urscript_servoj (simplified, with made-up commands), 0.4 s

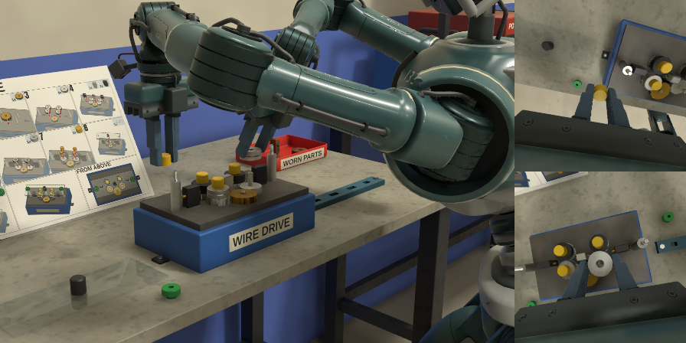R joints 115 11 -98 111 -91 94 123, 405 -18 168, 42 -21 -88, -44 -90 0, 39. L joints 114 36 -101 89 109 -94 27, 489 170 194, 0 0 -100, -44 -90 0, 21. Torso joints 319. Base. Camera -4 1191 514, 30 -91 -29, -95 -31 0
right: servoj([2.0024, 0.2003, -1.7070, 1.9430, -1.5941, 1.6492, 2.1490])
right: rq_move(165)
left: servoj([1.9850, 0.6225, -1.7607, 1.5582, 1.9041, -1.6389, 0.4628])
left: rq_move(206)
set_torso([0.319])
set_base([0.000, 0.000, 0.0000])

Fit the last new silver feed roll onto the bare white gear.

right: servoj([1.9568, 0.1867, -1.7519, 1.9592, -1.6512, 1.6173, 2.1874])
right: rq_move(195)
left: servoj([1.9854, 0.6227, -1.7606, 1.5592, 1.9041, -1.6389, 0.4637])
left: rq_move(234)
set_base([0.000, 0.000, -0.0001])
